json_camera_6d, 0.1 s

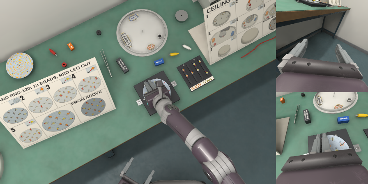R 45 -31 1436, -34 -53 78, 90 -43 10, 7. L 16 324 1444, 50 -73 46, 86 49 -15, 94. Base. Camera 2218, 0 -25 -97
{"right": {"position": [0.045, -0.031, 1.436], "rotation": [-0.279, -0.734, -0.619, 0.898, -0.428, 0.103], "gripper": 0.007}, "left": {"position": [0.016, 0.324, 1.444], "rotation": [0.117, -0.472, -0.874, 0.859, 0.489, -0.149], "gripper": 0.094}, "base": [0.000, 0.000, 0.000]}

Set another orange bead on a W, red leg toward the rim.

{"right": {"position": [0.045, -0.032, 1.438], "rotation": [-0.278, -0.734, -0.620, 0.898, -0.428, 0.103], "gripper": 0.007}, "left": {"position": [0.016, 0.324, 1.444], "rotation": [0.117, -0.472, -0.874, 0.859, 0.489, -0.149], "gripper": 0.094}, "base": [0.000, 0.000, 0.000]}
